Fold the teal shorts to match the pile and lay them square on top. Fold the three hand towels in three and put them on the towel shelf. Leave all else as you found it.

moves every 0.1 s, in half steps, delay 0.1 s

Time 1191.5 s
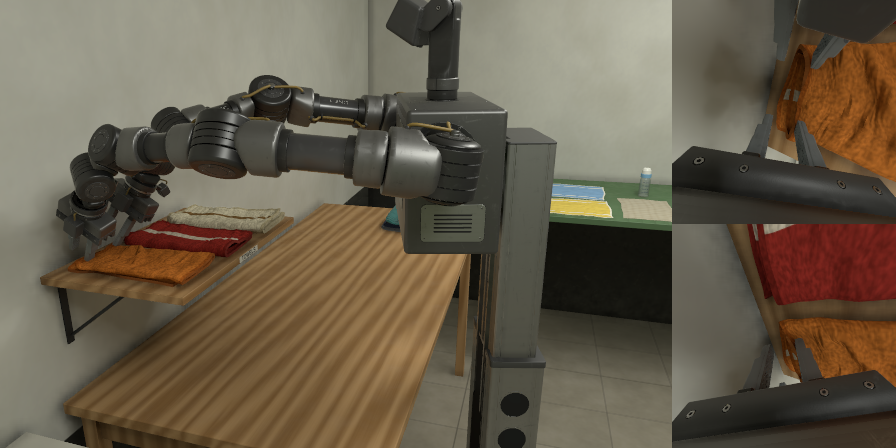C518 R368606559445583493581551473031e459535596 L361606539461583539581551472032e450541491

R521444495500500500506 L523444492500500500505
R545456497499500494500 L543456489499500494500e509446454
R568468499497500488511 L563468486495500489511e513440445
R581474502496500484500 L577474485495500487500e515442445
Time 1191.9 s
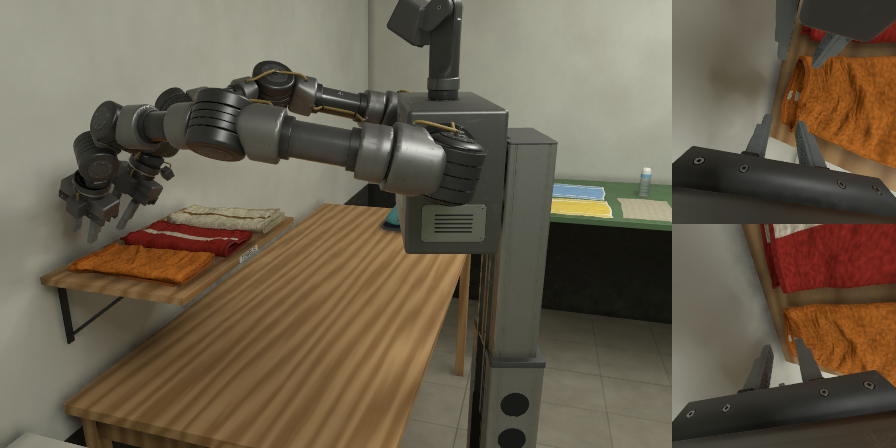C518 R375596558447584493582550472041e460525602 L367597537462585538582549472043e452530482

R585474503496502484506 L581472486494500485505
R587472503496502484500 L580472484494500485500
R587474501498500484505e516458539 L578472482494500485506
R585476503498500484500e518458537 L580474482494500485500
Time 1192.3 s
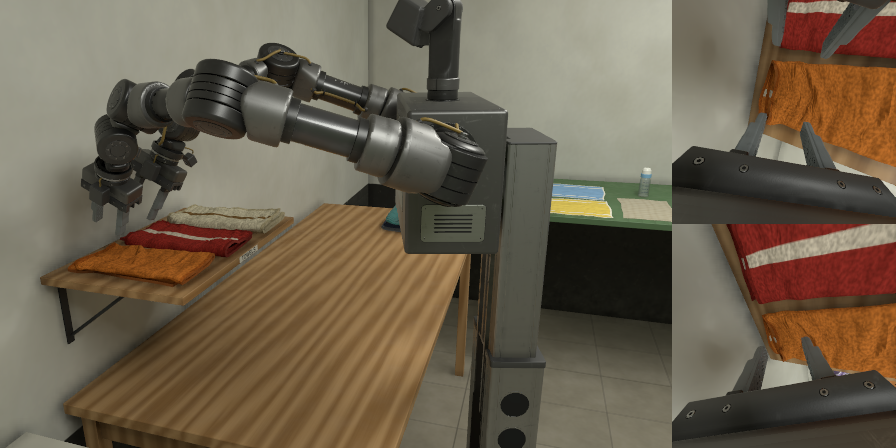C518 R394590558456589490587539470053e463516611 L385590533471590534587539470054e456520472

R585474501496500484506e519460534 L580476484494500485505
R587474501496500484500 L579474484494500485500
R587474503496500483505 L579472484492500485506
R587474503496500483500 L581472486492500485500
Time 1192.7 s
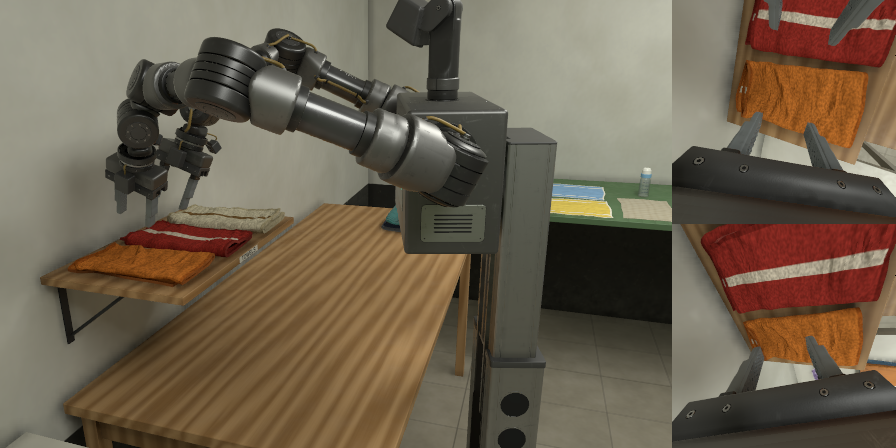C518 R409586559464593489590531470064e467509618 L399586530479593531590531469065e460513465

R585474503498502484505 L580474484494500485505
R587474503498502484500 L579474484494500485500
R582476500496500484500 L574476483494500485500
R552484501 L549484490
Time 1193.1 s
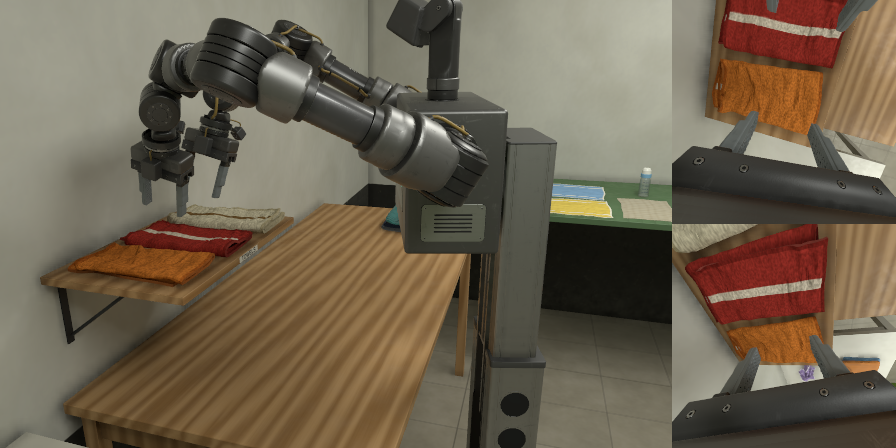C518 R426580559474596487592521468069e470505625 L415580527487596526592521468070e464508460

R521496501499500494500e507490502 L520494497499500494500e508488498
Re503494495
hold
hold
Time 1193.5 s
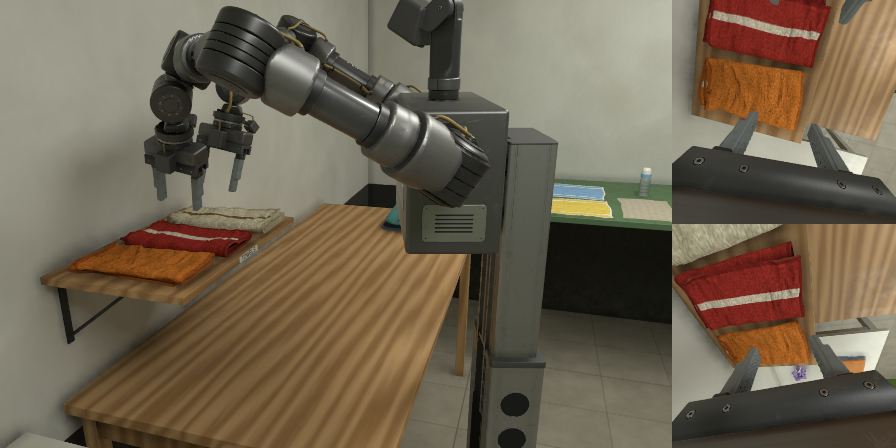C518 R431579559477596486593518468069e471503625 L419579526491596525593517468070e465506459

hold
R527494510503498503508 L527496493499496504508
R551492520505494505516 L551492489498492507516
R564490525506492507500 L566490485498490509500
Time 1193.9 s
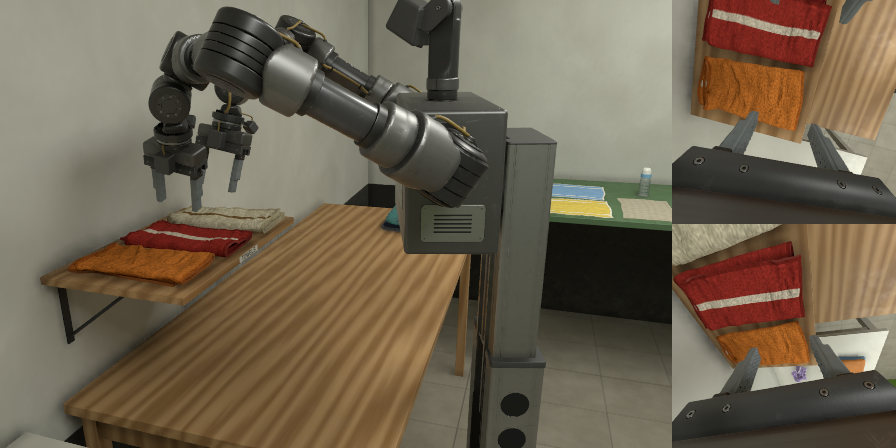C518 R433579560476596487593519469070e472502627 L422579525489596524593519469070e467506456

R564490525506492507518 L566490485498490509522
R562492526506494507500 L564492484498492509500
R560494526505494505508 L562492484498492509508
R560494526505494505500 L562492484500490508500e527480475
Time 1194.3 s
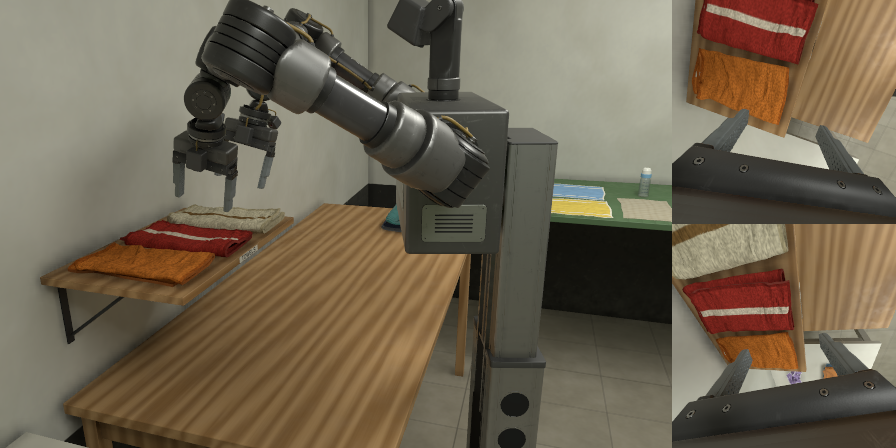C518 R446577566472595489594525475101e476498633 L435577522481596522594525475101e471503448

R560492524506494507508 L563494486500490506508e526476481
R562490526508492506500 L564492486498492507500
R560492524507492504500e529470509 L561492487498492507500
R537496515 L539494490499494504500
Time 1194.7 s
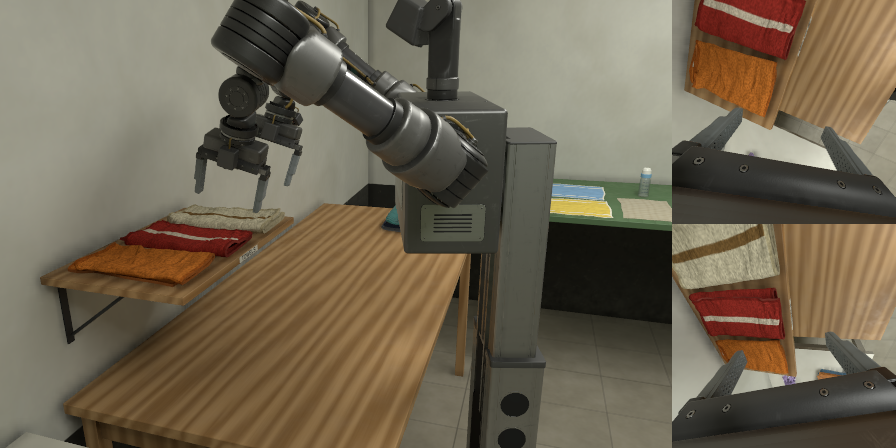C518 R458575571468594492593530481110e481492635 L448575519474594520594530481110e476498445

hold
R498500500500500500500
hold
hold
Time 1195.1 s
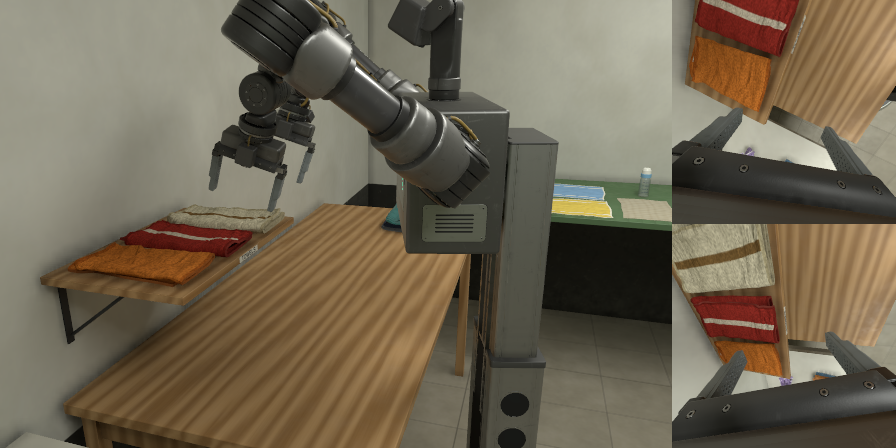C518 R462575572467594492593531482110e483491636 L451575518472594519594531483110e477497445

hold
hold
R504498499 L505498503
hold
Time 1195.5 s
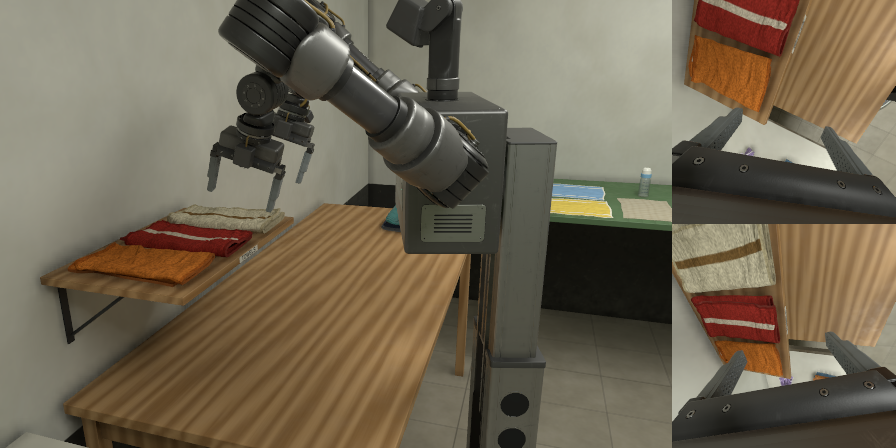C518 R462575572467594492593531482110e483491636 L451575518472594519594531483110e477497445

hold
hold
hold
hold
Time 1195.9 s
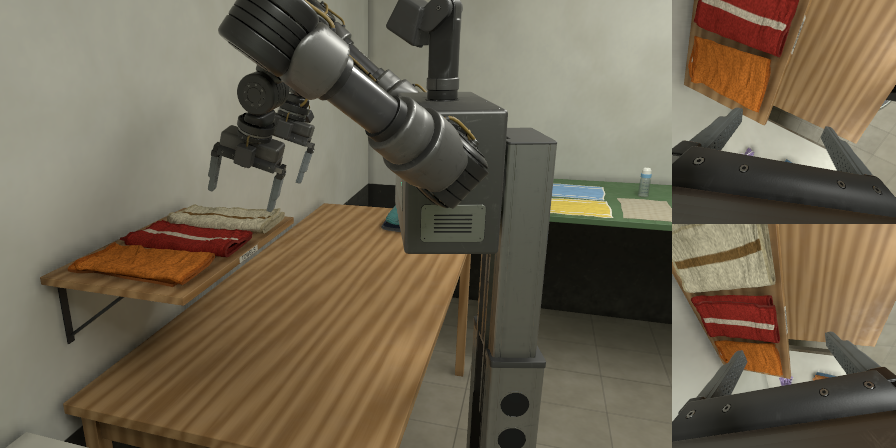C518 R462575572467594492593531482110e483491636 L451575518473594519594531483110e477497445

hold
hold
hold
hold
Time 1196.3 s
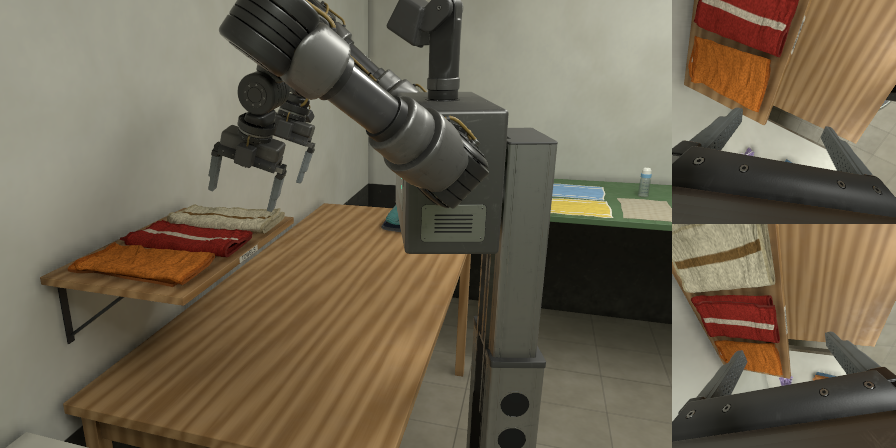C518 R462575572467594492593531482110e483491636 L452575518473594519594531483110e477497445

hold
hold
hold
hold
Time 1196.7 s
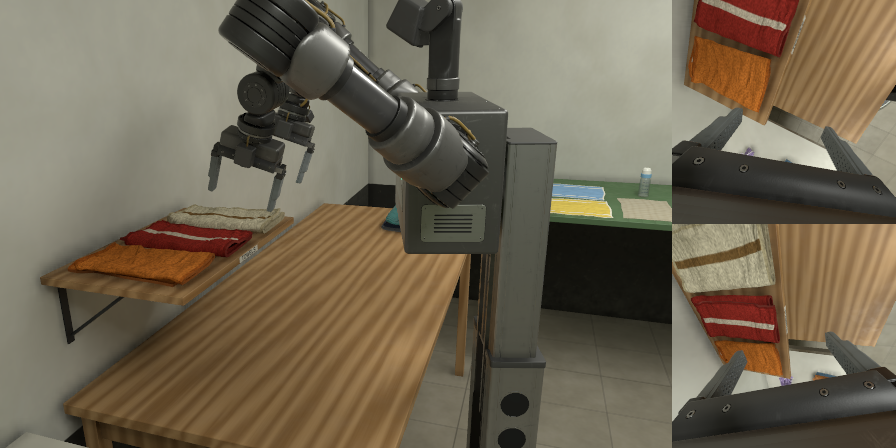C518 R462575572467594492593531482110e483491636 L452575518473594519594531483110e477497445

hold
hold
hold
hold
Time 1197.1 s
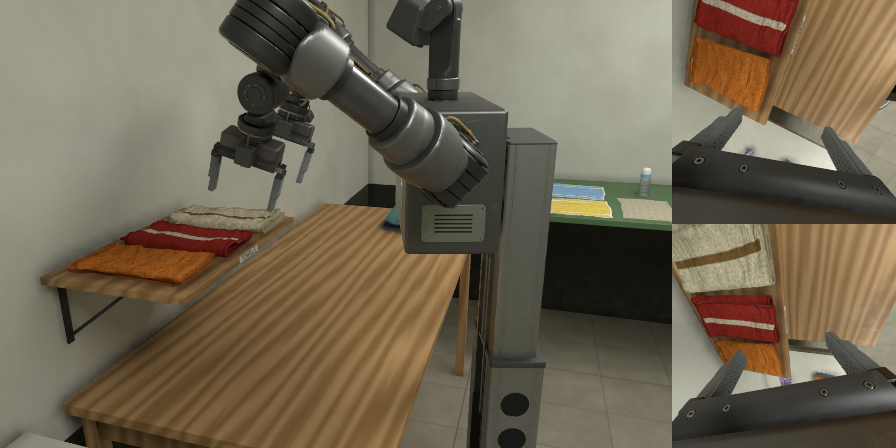C518 R462575572467594492593531482110e483491636 L452575518473594519594531483110e477497445

done
